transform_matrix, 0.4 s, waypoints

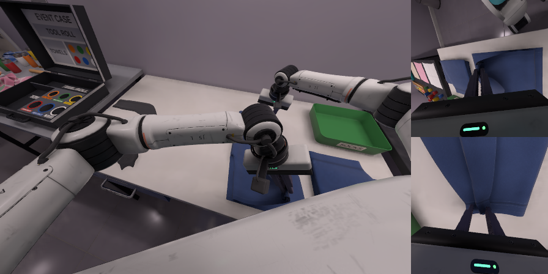R 567 -462 851, 15 -14 -98, 67 74 0, 36. L 205 -275 964, -29 -46 -84, 44 71 -55, 7. Base. Head -15 52. Camera 143 -20 1360, 59 -16 -79, -26 -97 0
right matrix: -0.727 0.670 0.151 0.567 0.655 0.743 -0.142 -0.462 -0.207 -0.004 -0.978 0.851; gripper: 0.036
left matrix: -0.850 0.442 -0.286 0.205 0.526 0.712 -0.465 -0.275 -0.002 -0.546 -0.838 0.964; gripper: 0.007
base: 0.000 0.000 0.000
head: -0.263 0.907

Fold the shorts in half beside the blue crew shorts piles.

right matrix: -0.730 0.666 0.154 0.550 0.652 0.746 -0.133 -0.486 -0.204 0.004 -0.979 0.850
left matrix: -0.851 0.443 -0.284 0.206 0.526 0.712 -0.465 -0.274 -0.003 -0.544 -0.839 0.964; gripper: 0.004
head: -0.259 0.906
